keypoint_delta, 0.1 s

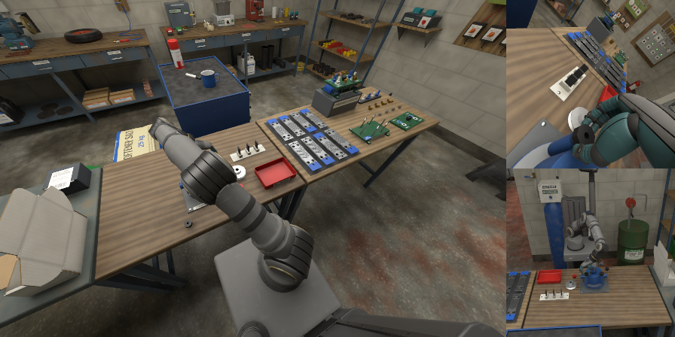R -193 527 484, 0 100 0, 92 0 39, 23, tips 12 20 104, 20 56 105, 5 56 104. Base. Camera 659, 0 78 63, 100 0 0

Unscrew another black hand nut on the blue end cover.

R500499500527501493475501508t501515496i499493498m500493498 B500500500
